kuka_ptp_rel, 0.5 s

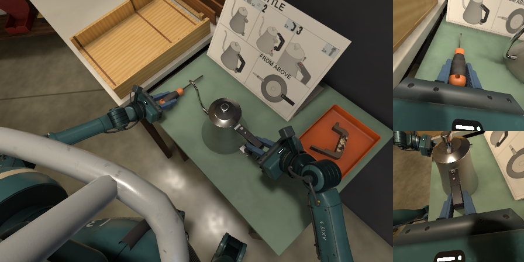R joints 12 30 -22 114 -115 67 -36, 438 -82 122, 30 73 -61, 92 -38 0, 22. L joints 14 53 -45 91 -165 4 35, 528 267 22, 81 -40 -42, -44 -90 -1, 33. Torso joints 406. Base. Camera 181 -96 782, 32 26 -91, 42 -90 -11

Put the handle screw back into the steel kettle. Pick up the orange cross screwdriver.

R: PTP_REL {A1 0.09, A2 0.00, A3 0.01, A4 0.04, A5 0.02, A6 0.10, A7 0.10}
R: GRIP(0.1)
L: PTP_REL {A1 19.47, A2 5.12, A3 -1.21, A4 15.89, A5 34.12, A6 38.02, A7 -15.71}
L: GRIP(1.1)
